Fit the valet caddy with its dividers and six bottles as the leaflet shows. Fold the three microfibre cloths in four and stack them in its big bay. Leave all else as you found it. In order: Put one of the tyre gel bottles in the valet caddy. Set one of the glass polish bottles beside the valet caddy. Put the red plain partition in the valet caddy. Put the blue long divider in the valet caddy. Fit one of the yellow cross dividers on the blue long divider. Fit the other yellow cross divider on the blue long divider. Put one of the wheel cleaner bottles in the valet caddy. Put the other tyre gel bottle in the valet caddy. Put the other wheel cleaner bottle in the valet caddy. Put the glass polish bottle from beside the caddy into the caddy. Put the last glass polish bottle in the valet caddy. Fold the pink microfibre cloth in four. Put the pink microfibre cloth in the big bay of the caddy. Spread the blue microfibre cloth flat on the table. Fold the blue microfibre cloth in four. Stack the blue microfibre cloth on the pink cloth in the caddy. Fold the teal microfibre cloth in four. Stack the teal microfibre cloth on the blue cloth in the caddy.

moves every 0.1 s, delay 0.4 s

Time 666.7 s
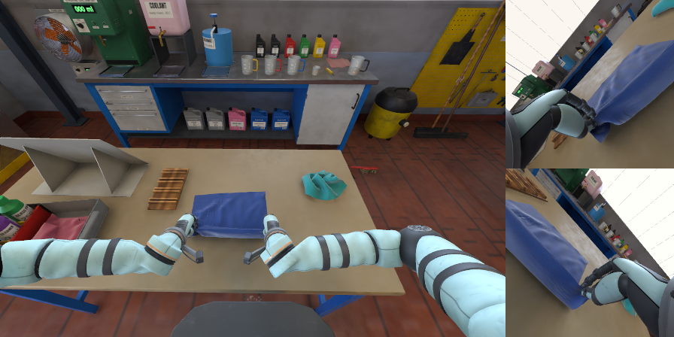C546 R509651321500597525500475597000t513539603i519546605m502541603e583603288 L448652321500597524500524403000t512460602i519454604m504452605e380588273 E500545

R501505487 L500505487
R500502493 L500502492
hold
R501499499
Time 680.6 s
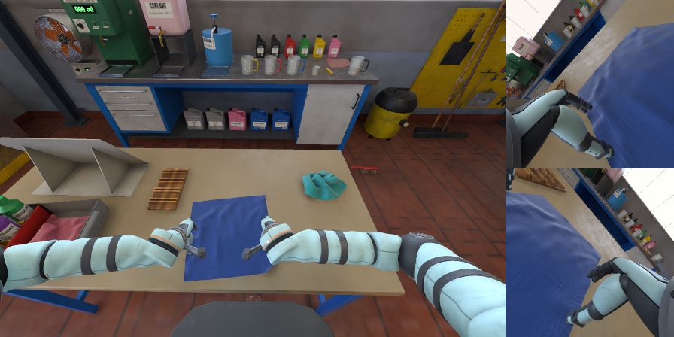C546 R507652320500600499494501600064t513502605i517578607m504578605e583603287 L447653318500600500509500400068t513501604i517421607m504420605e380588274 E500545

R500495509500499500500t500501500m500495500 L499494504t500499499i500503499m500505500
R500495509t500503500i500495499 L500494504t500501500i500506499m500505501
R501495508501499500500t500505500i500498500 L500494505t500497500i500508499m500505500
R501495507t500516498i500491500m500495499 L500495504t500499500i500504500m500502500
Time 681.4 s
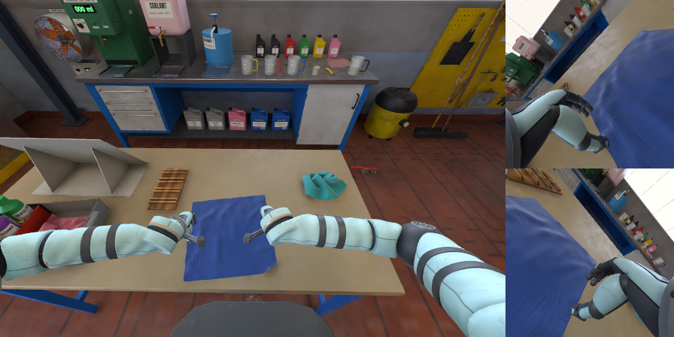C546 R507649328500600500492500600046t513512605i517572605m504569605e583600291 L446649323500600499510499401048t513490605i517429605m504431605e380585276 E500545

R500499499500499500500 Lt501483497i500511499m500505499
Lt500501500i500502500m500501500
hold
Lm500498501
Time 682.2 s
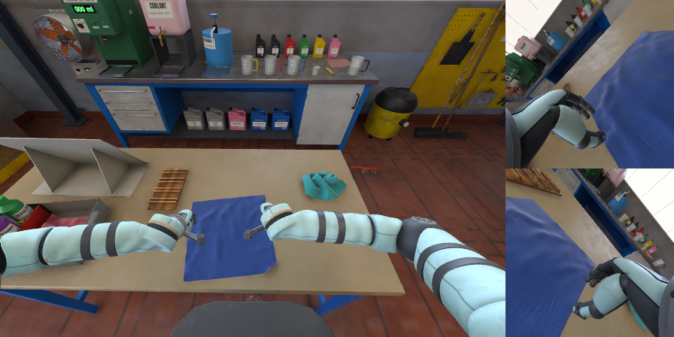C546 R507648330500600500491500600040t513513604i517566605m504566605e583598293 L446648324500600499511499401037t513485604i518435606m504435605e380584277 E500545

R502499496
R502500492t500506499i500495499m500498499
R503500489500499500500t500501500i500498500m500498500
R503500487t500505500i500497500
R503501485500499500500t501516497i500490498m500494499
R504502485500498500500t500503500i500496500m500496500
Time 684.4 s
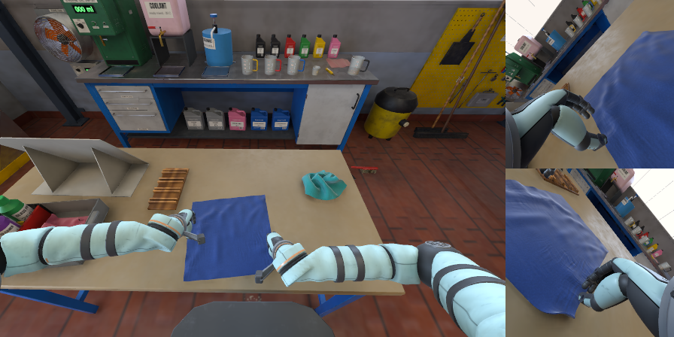C546 R512658309500600500483500599000t514535602i517546604m503551604e590604282 L446648324500600499511499401039t513487604i518435606m504435606e380584277 E500545

hold
hold
hold
R500500499
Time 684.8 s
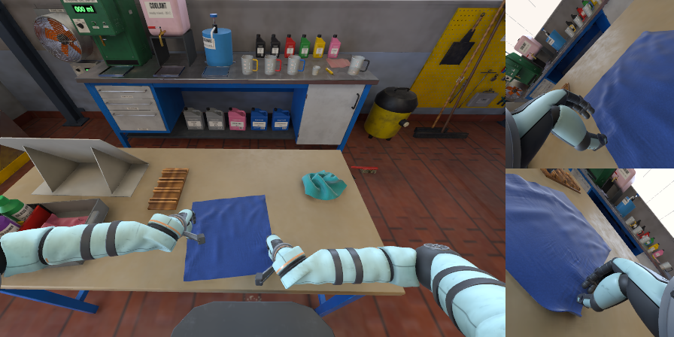C546 R512661309500600500483500599012t513527605i517551605m503551605e590605281 L446648324500600499511499401039t513487604i518435606m504435606e380584277 E500545

R500501499
R501501499t500498500i500503500m500503500
R501501498t500497500
R501501496m500503500
R501501495t499493500i500505500m500506500
R501501495i501503500
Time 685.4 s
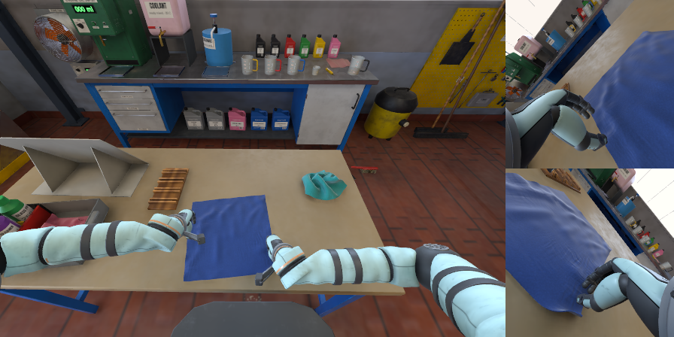C546 R512661309500600500483500599012t513527605i517552605m503551605e590605281 L446648324500600499511499401039t513487604i518435606m504435606e380584277 E500545

R502500495t499488500i501508500m500509500
R502500495i501506501m500507501
R501501496t500486500i500511501m500510501
R501501496t500489500
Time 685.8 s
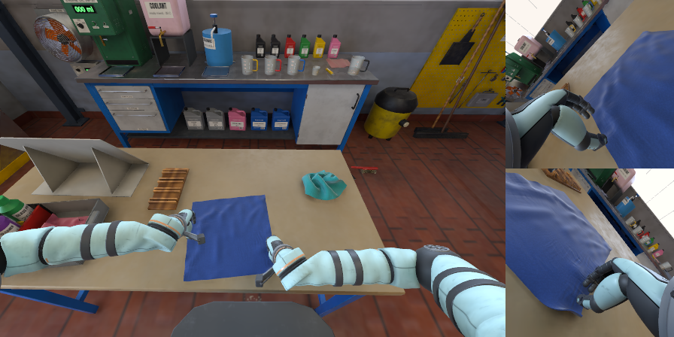C546 R512661308500600500483500599016t513526604i517555605m503554605e590605281 L446648324500600499511499401039t513487604i518435606m504435606e380584277 E500545

R501500496t500487500i500513500m501511500
R501500496t500493500
R501501496t500498500i500512499m501510499
R501500496t501500500i499511499m500509499
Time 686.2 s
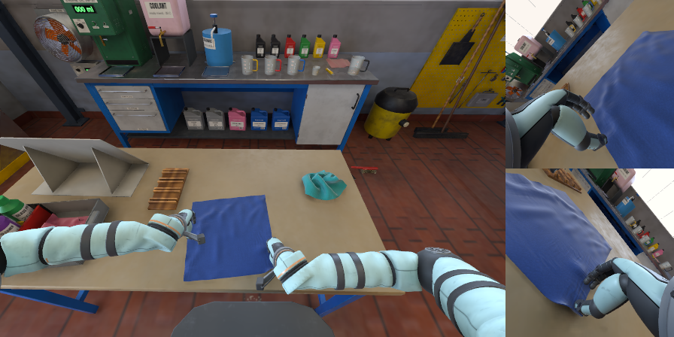C546 R512661307500600500483500599032t512516604i518560605m503562605e590606280 L446648324500600499511499401039t513487604i518435606m504435606e380584277 E500545

R501500496i499509499m500508500
R501500496t500498500i499507499m499507500
R501500495t500497501i500505500m499505501
R501500496i500497501
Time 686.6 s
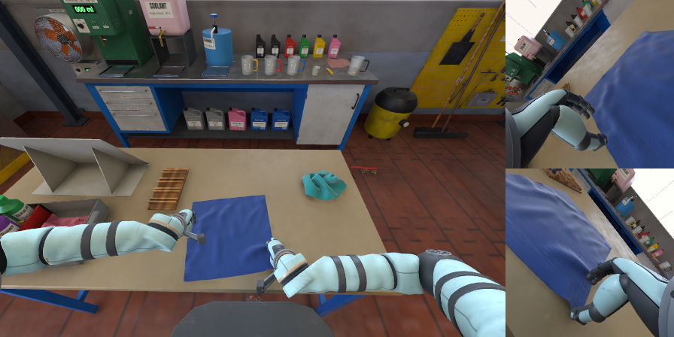C546 R513661305500600500483500599055t512506604i518574605m504574604e591606278 L446648324500600499511499401039t513487604i518435606m504435606e380584277 E500545

Ri501494501m499501501
Ri501493501m500498501
R501501499m500497501
Rm500496501
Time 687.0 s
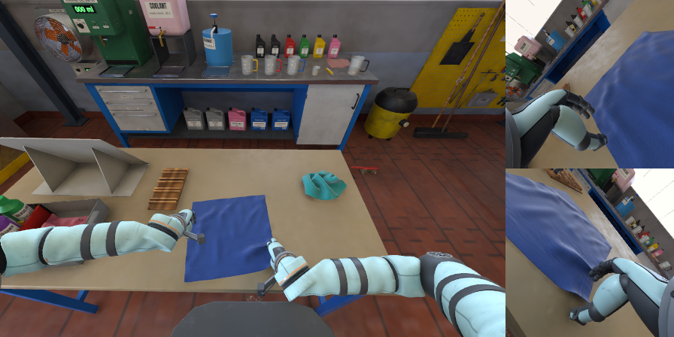C546 R513661304500600500483500599065t513505604i517583604m504581604e591607278 L446648324500600499511499401039t513487604i518435606m504435606e380584277 E500545

Rt500500499i500498500m499495501
Rm499494501
Ri500498500m499494501
Rm500494501
Ri500500501m500494501
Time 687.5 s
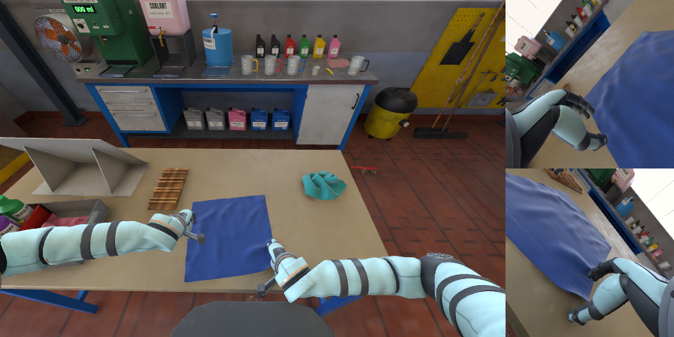C546 R513661304500600501483499599062t513503605i518576605m503580605e591607277 L446648324500600499511499401039t513487604i518435606m504435606e381584277 E500545

Ri500501500m500494501
R500501498
R500499498t500501501i500500499m500494501
R501495499 L500500500
R501490500t500502500i500498500m501498500 L500501500
R500485500m501501499 L500501500
R499483503499500500500t500502500i500498501m500501499 L500501500
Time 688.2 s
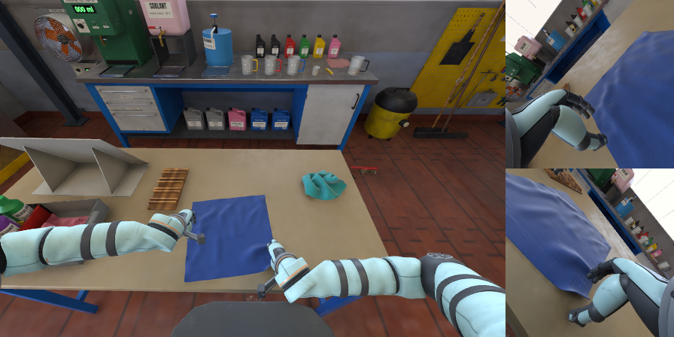C546 R513661304500600501483499599060t513503604i518575605m503576605e591607277 L446648324500600499511499401039t513487604i518435606m504435606e380584277 E500545

R498485508 L500502500
R497489513t500502500i500498500m500499500e497493511 L500502501
R497493516500501500500t500508500i500495500m500497500e496493512 L499502501
R497496517t500503500i500498500m500498500e495494511 L499502501
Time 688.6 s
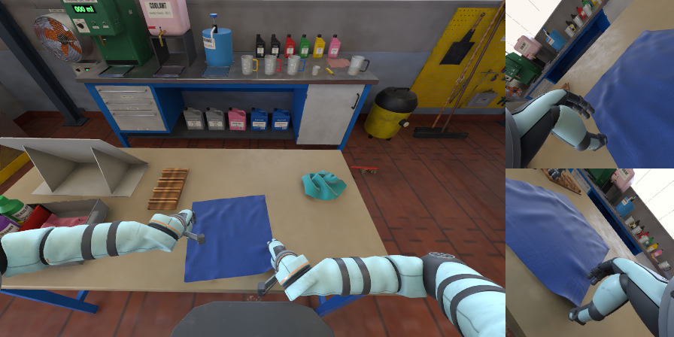C546 R513657304500600500483500599056t513505604i518574605m504572606e592607277 L446649324500600499511499401039t513487604i518435606m504435606e380584277 E500545

R496498518500501500500t500508500i500495500m500496500 L500502501
R496498518t500499500i500499500m500499500 L500502500500499501500
R497498518501501500500t500499500 L500502500
R497498518501502500500t500499500i500500499m500499500 L500502500
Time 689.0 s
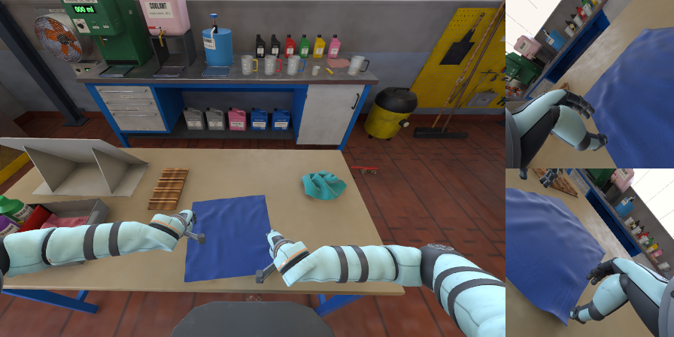C546 R512653309500600499484501599051t513508604i518571605m503571605e590604282 L446650325500600499511499401039t513487604i518435606m504435606e381585277 E500545

R496498517i500499500 L500502500
R496498517500501501500t500501500m500499500 L500502500
R497498518500501500500t500507499i500495500m500498499e494493510 L500503500
R497498517500501500500t500501500i500499500m500499500e493493510 L500503500
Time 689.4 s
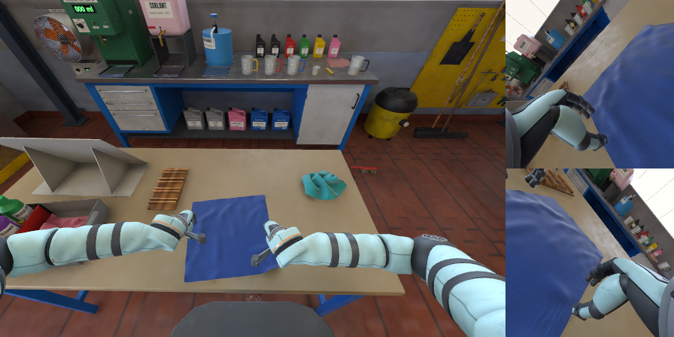C546 R510653318500600499485501599045t513511605i518568605m503569605e588602285 L445652326499600499512499401039t513487604i518435606m504435606e381586277 E500545

R497498515t500509499i500494499m500496499e494495508 L500502500
R498498513501501500500t500499500i500501500m500499500e495496506 L500501499
R499497510i500501500 L501500499
R499498506
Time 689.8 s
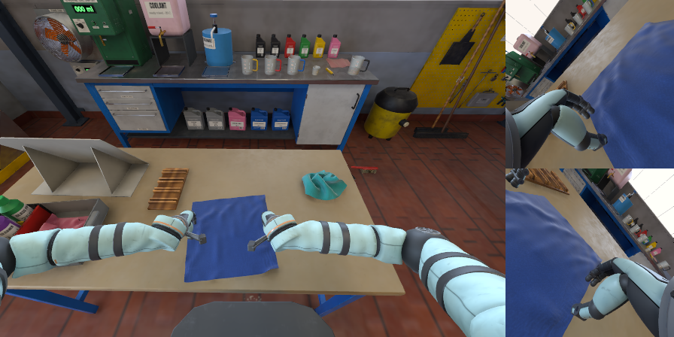C546 R508652327500600499487501599040t513514604i518565605m503567605e584600290 L445654326499600499512499401039t513487604i518435606m504435606e382586277 E500545

L500499499
L500499499
hold
hold
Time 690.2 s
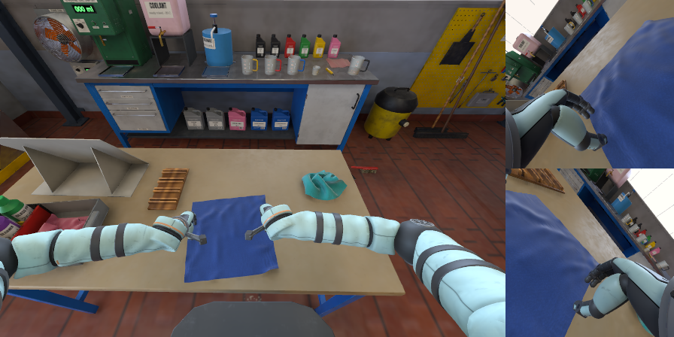C546 R507652333500600499488501599038t513515604i518565605m503566605e582599292 L445655326499600499512499401039t513487604i518435606m504435606e382587277 E500545

hold
R501501499 L501500499
R501503500 L501501499
R500505500 L501503499
R500507499 L501504499
R500508499 L500504498501500499500
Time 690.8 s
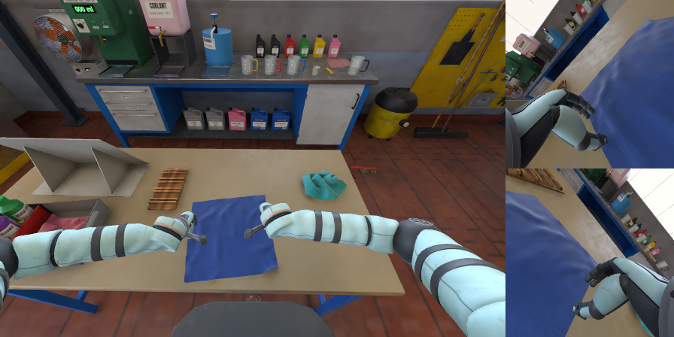C546 R507652333500600499488501599040t513514604i518566605m503566605e582599292 L445655326499600499512499401039t513487604i518435606m504435606e382587277 E500545

R501508500 L500504498
R501508500 L501505499
R501507500 L501504499
R501505500 L501503499
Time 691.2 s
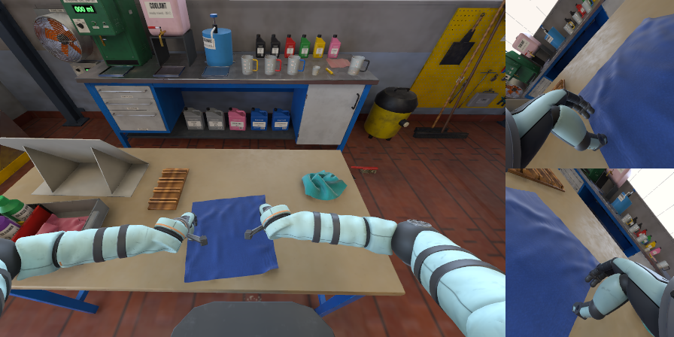C546 R506655333500600499488501599040t513514604i518566605m503566605e581599292 L445657326499600499512499401039t513487604i518435606m504435606e383588276 E500545

R500503499
R500501499 L500500499
L500499499
hold
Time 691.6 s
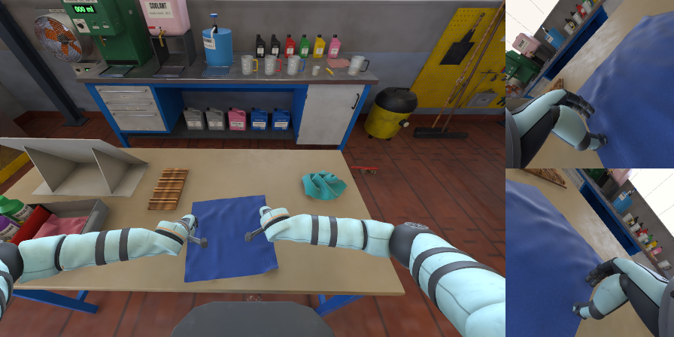C546 R507660334500600499488501599040t513514604i518566605m503566605e580601291 L445660326500600500512500401039t513487604i518435606m504435606e383590276 E500545

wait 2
R501500499 L501500499
R501501499 L501501499
R500501499 L500501499
R500501499 L500501499
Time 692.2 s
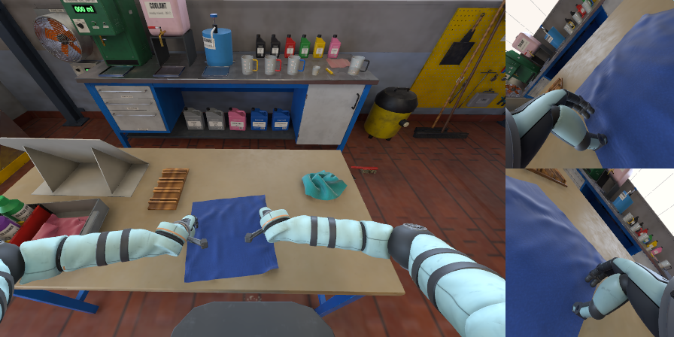C546 R507660334500600499488501599040t513514604i518566605m503566605e580601291 L445660326500600500512500401039t513487604i518435606m504435606e383590276 E500545

R500501499 L500501499
R500501499500500501500m500500501 L501501499
L501502499
hold
